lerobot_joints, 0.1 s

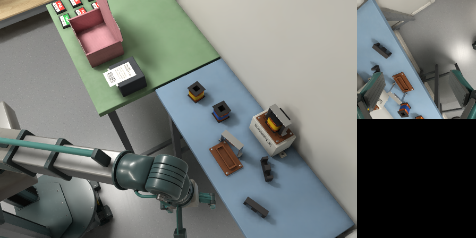R joints 46 112 119 161 1 -100 -109, 560 -528 263, 16 -13 -98, -88 44 -20, 96. Torso joints 573. Camera 477 -678 1060, 20 43 -88, 87 -49 -4
{"j1.pos": 46.4, "j2.pos": 111.7, "j3.pos": 118.9, "j4.pos": 160.5, "j5.pos": 1.4, "j6.pos": -99.9, "j7.pos": -109.2, "grip.pos": 100, "t1.pos": 572.5}

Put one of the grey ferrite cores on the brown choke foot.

{"j1.pos": 45.3, "j2.pos": 110.8, "j3.pos": 115.8, "j4.pos": 156.8, "j5.pos": 3.0, "j6.pos": -94.2, "j7.pos": -85.4, "grip.pos": 100, "t1.pos": 572.5}
